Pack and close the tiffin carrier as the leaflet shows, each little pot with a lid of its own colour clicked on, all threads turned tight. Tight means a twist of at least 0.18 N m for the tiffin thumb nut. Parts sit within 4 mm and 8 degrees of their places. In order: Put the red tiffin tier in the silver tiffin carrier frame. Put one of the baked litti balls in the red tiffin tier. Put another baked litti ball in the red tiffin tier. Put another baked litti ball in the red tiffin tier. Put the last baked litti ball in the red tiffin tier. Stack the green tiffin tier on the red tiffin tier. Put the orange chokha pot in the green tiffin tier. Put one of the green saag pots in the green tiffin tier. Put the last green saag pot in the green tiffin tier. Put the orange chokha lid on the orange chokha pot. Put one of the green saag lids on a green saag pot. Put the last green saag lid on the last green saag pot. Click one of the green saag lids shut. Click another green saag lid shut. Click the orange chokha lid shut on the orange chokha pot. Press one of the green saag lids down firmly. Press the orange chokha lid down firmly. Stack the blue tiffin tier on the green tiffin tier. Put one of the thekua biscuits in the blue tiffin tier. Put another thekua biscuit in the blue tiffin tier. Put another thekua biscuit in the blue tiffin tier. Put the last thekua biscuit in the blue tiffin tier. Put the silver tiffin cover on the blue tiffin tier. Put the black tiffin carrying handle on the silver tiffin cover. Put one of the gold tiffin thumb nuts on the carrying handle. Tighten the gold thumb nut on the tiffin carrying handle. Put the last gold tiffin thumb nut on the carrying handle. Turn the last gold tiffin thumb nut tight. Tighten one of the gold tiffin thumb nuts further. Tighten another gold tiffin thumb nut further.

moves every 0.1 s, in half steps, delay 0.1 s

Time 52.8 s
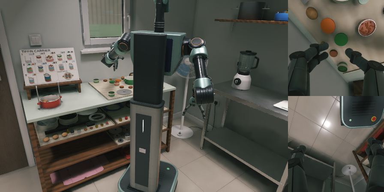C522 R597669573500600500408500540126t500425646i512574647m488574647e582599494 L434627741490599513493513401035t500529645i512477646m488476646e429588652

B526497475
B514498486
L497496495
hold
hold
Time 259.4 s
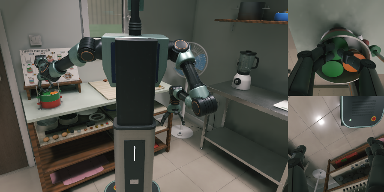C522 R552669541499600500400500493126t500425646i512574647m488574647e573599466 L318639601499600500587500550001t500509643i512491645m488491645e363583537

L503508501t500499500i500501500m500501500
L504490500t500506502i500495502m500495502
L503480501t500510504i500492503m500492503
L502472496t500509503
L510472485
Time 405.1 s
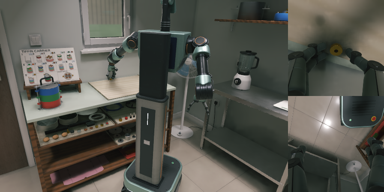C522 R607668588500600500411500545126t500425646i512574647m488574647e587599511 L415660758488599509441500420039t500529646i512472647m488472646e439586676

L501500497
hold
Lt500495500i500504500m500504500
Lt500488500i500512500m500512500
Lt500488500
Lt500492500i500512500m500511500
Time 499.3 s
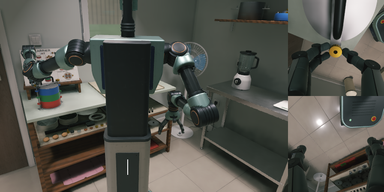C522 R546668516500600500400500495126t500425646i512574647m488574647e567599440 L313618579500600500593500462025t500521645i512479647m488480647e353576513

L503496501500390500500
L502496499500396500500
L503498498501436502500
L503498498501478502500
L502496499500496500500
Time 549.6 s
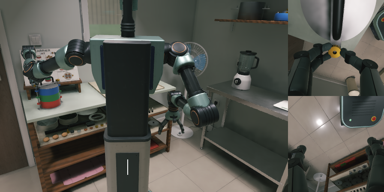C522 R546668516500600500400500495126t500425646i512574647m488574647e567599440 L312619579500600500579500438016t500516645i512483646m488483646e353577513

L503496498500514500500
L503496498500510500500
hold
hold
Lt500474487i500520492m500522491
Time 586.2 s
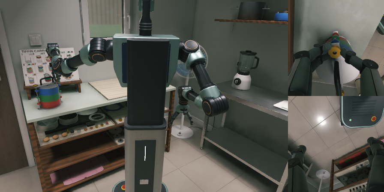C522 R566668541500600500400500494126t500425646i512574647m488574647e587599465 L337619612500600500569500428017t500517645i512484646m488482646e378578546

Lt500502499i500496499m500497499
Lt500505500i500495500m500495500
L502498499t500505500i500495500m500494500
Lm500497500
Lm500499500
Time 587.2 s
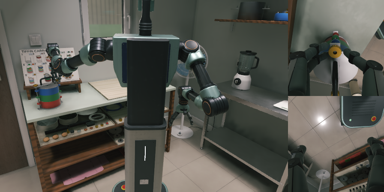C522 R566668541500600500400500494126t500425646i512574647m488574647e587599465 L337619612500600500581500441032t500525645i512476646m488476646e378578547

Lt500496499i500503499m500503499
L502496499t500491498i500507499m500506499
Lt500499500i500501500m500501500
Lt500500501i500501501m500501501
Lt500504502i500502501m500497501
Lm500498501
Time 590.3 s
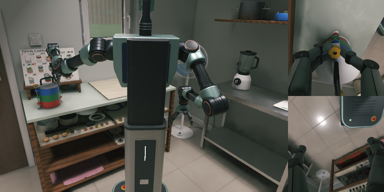C522 R566668541500600500400500494126t500425646i512574647m488574647e587599465 L337619612500600500570500429016t500516644i512484646m488483645e378578546

hold
Lt500477488i500520491m500517493
Lt500492497i500507498m500506498
Lt500501500i500499500m500499500
Lt500502500i500498500m500498500
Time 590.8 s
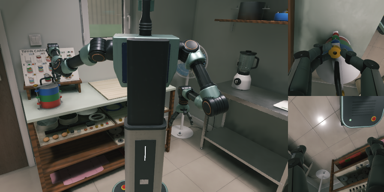C522 R566668541500600500400500494126t500425646i512574647m488574647e587599465 L337619612500600500569500427017t500517644i512484646m488483645e378578546

Lt500502500i500497500m500497500
Lt500502500m500497500
L503498498i500498500
Lm500499500
Li500498500
Lt500502500i500497500m500499500
Lt500503501m500498501
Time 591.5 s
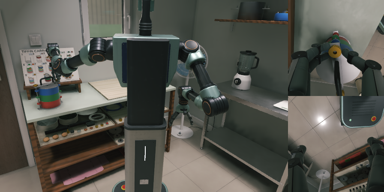C522 R566668541500600500400500494126t500425646i512574647m488574647e587599465 L337619612500600500569500427025t500521644i512479646m488479645e378578546

Lt500503501i500498500
Lm500498501
L502498499500494500500m500499500
L502496499500464500500m500500501
L502496499500436500500
L503496498500452500500m500501500
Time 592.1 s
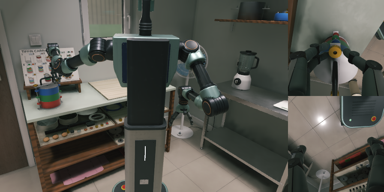C522 R566668541500600500400500494126t500425646i512574647m488574647e587599465 L337618612500600500581500441030t500524645i512477646m488476647e378578547

hold
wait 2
L501498497t500496500i500504500m500505500
hold
Lt500496500i500504500m500505500
Lt500496500i500504500m500505500
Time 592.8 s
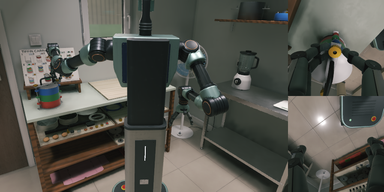C522 R566668541500600500400500494126t500425646i512574647m488574647e587599465 L337619612500600500588500453024t500521645i512480646m488481647e379578547

Lt500496501i500504501m500500499
Lt500501500i500504500
Lt500488495i500509497m500511496
Lt500478489i500517493m500520493
Lt500475488i500519492m500521492
Lm500520492
hold
Lt500473486i500520491m500523491
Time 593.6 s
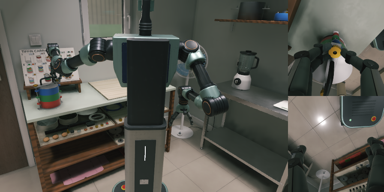C522 R566668541500600500400500494126t500425646i512574647m488574647e587599465 L337619612500600500588500453016t500517645i512484646m488483646e379578547

Lt500470483i500522489m500525489
Lt500468481i500525488m500528488
Lm500528487
hold
L501496497500506500500
L501496497502516499500
L501496497502526499500
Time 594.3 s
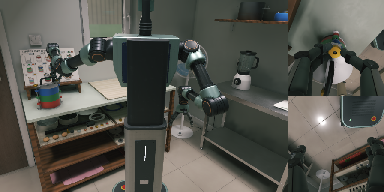C522 R566668541500600500400500494126t500425646i512574647m488574647e587599465 L337619612500600500587500450016t500517644i512485646m488484646e378578546

L501496497500532500500
L501496497500530500500
L501496497500526500500
L502496499500520500500
L504496500500512500500m500525488
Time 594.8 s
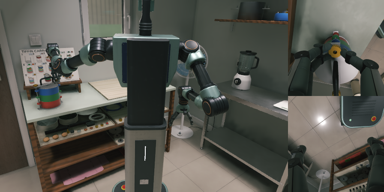C522 R566668541500600500400500494126t500425646i512574647m488574647e587599465 L337619612500600500573500432015t500517644i512484646m488485646e378578546

L504496500500506500500
hold
L504496500500502500500
hold
hold
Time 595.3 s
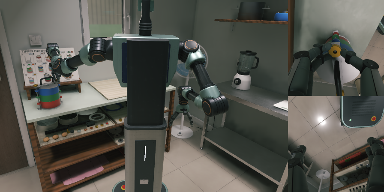C522 R566668541500600500400500494126t500425646i512574647m488574647e587599465 L337619612500600500569500428015t500517644i512484646m488485646e378578546

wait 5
Li500526487
hold
hold
hold
Lt500479490i500516493m500515494
Lt500496499i500503499m500503499
Lt500501500i500499500m500499500
Lt500502500i500498500m500498500
Lt500503500i500497500m500497500
Lt500504500i500496500m500494500
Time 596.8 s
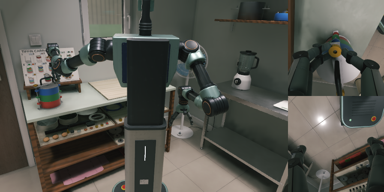C522 R566668541500600500400500494126t500425646i512574647m488574647e587599465 L337619612500600500569500427021t500520645i512481646m488482647e378578546

Lt500506500i500496500m500494500
Lt500504500i500497500m500495500
Lm500498500
Li500499500
hold
hold
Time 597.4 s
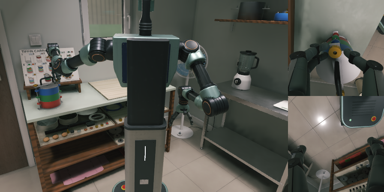C522 R566668541500600500400500494126t500425646i512574647m488574647e587599465 L337619612500600500569500427032t500525645i512477646m488476647e378578547

L501496497500464500500m500501500
L501496497500434500500t500495499i500504499m500504499
L502496499500450500500t500499500i500501500m500502500
L503498498500480500500t500494499i500505499m500505499
Lt500501501i500499501m500499501
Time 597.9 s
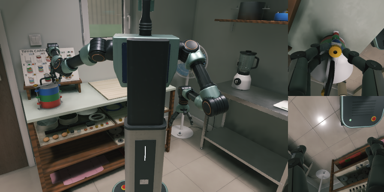C522 R566668541500600500400500494126t500425646i512574647m488574647e587599465 L337619612500600500588500453027t500523645i512478646m488478646e379578547

L501496497t500502501
hold
Lt500496500i500504500m500504500
L503498498t500495500i500505500m500506500
Lt500495500i500505500
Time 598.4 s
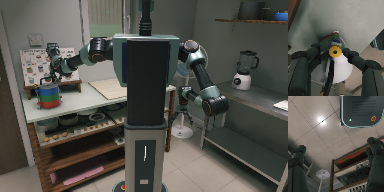C522 R566668541500600500400500494126t500425646i512574647m488574647e587599465 L337619612500600500589500453023t500520645i512481647m488481647e379578547

Lt500495500i500505500m500506500
Lt500494498i500505498m500506498
Lt500481492i500515494m500516494
Lt500470482i500525488m500525487
Lt500467480i500527487m500529485
Lt500466480i500527487m500530485
Lt500467481
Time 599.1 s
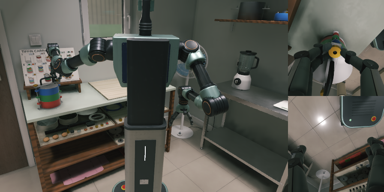C522 R566668541500600500400500494126t500425646i512574647m488574647e587599465 L337619612500600500588500453016t500516644i512484646m488482647e379578547

L501496497
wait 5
L501496497502502499500
L501496497502510499500
L501496497500520500500
L501496497500528500500
L500496496500532500500
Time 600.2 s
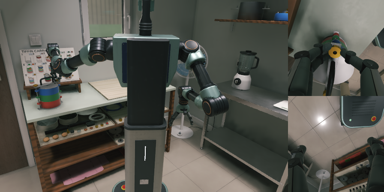C522 R566668541500600500400500494126t500425646i512574647m488574647e587599465 L337619612500600500583501444015t500516644i512485646m488484647e378578546

L500496496499528498500
L500496496499524498500
L501496497500518500500
L501496497500510500500
hold
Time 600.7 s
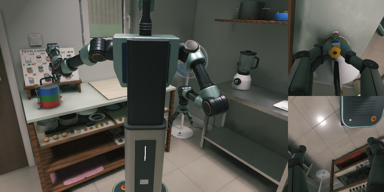C522 R566668541500600500400500494126t500425646i512574647m488574647e587599465 L337619612500600500570500429015t500517645i512485646m488484647e378578546

L501496497500502500500
hold
hold
Lt500482492i500513495m500515494
Lt500499500i500501500m500501500
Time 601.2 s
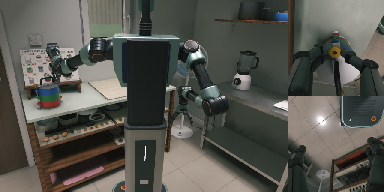C522 R566668541500600500400500494126t500425646i512574647m488574647e587599465 L337619612500600500569500428015t500517645i512485646m488484647e378578546

Lt500501500i500499500m500499500
Lt500502500i500498500m500497500
Lt500503499i500497499m500497499
L501498497t500505500i500494500m500494500
Lt500506500i500494500m500494500
Lt500503501m500496500
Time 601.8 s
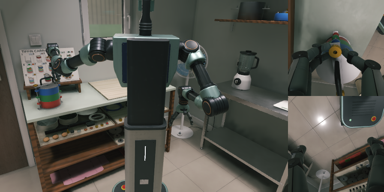C522 R566668541500600500400500494126t500425646i512574647m488574647e587599465 L337619612500600500569500427025t500522645i512480646m488479647e378578546

Lm500499500
hold
hold
hold
L503496498500454500500i500501500m500501500
L504496500500416500500
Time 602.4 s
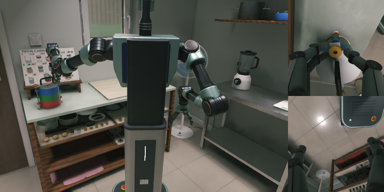C522 R566668541500600500400500494126t500425646i512574647m488574647e587599465 L337619612500600500572500430032t500525646i512476646m488476647e378578546

L504496500501438502500
hold
L501496497500498500500
hold
L503498498
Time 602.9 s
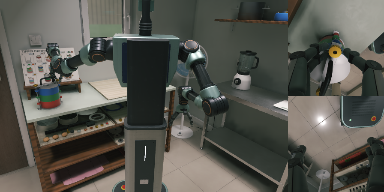C522 R566668541500600500400500494126t500425646i512574647m488574647e587599465 L337618612500600500592500461031t500525646i512477646m488477647e378578546

L503498498
Lt500495500i500503500m500504500
Li500504500m500505500
L502498499t500494500i500504500m500505500
Lt500494500i500504501m500505500
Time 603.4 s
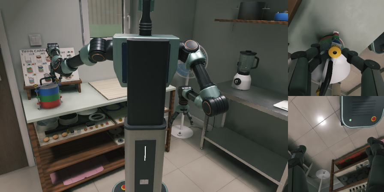C522 R566668541500600500400500494126t500425646i512574647m488574647e587599465 L338619612500600500592500461024t500521646i512479646m488480647e378578546

Lt500497500i500504501m500501500
Lt500500499i500505500
Lt500500499i500503499
Lt500484494i500510496m500512496
Lt500474488i500518492m500520492
Lt500472487i500519492m500522491
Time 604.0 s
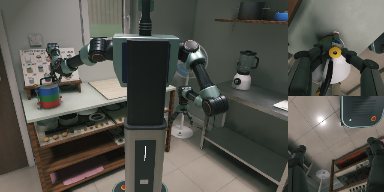C522 R566668541500600500400500494126t500425646i512574647m488574647e587599465 L338619612500600500592500461018t500517645i512484646m488481647e379578546

Lt500472486i500519492m500524490
Lt500469483i500521490m500527488
Lt500467481i500524489m500530486
Lt500466479i500524488m500531485
hold
Li500523489
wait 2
L500496496500502500500
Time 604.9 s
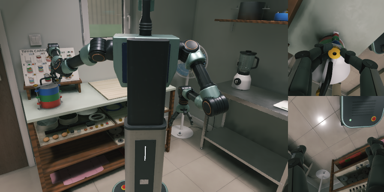C522 R566668541500600500400500494126t500425646i512574647m488574647e587599465 L338619613500600500592500460015t500516645i512486646m488481647e379578546

L500496496500516500500
L499496494500532500500
L499496494500544500500
L500496496500548500500
L500496496499544498500
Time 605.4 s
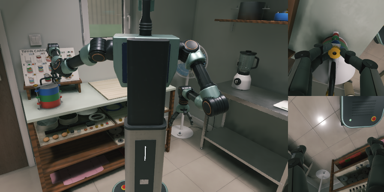C522 R566668541500600500400500494126t500425646i512574647m488574647e587599465 L338619612500600501577501436015t500516645i512484646m488482647e378579546

L501496497499536498500
L501496497500524500500t500467480i500526488
L501496497500514500500
hold
L499496498500504500500
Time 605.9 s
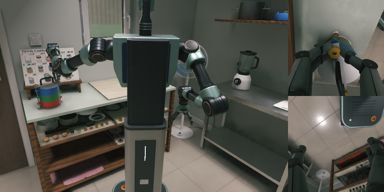C522 R566668541500600500400500494126t500425646i512574647m488574647e587599465 L338619612500600500563500422015t500516645i512485646m488483646e378578546

hold
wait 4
Lt500482492i500513495m500516494
Lt500501500i500501500m500501500
Lt500501500i500499500m500499500
Lt500502500i500497500m500497500
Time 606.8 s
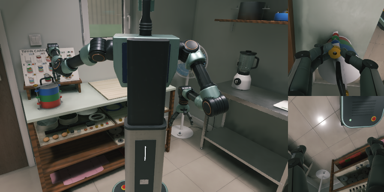C522 R566668541500600500400500494126t500425646i512574647m488574647e587599465 L338619612500600500562500422017t500517645i512485646m488482647e378578546

Lt500502500i500496500m500496500
Lt500505500i500493500m500494500
Lt500506500i500493500m500496500
Lt500504500i500495500
Li500498500
